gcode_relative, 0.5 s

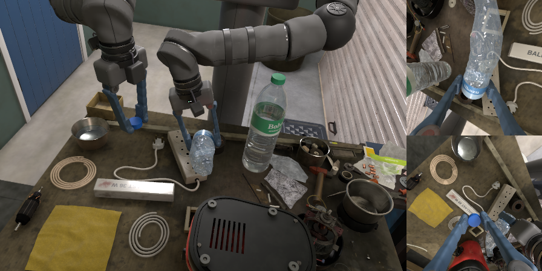R 552 -218 197, -2 11 -99, -88 48 7, 29. L 476 -62 96, 3 29 -96, 16 -95 -28, 56. Camera 1093 -38 648, -76 -3 -65, -12 99 9

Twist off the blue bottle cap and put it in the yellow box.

T1 G91 G1 X-88.7 Y-65.7 Z-36.9 A-1.6 B0.0 C-4.6 S19.2
T2 G91 G1 X15.7 Y48.2 Z1.5 A-9.8 B7.8 C12.3 S48.3
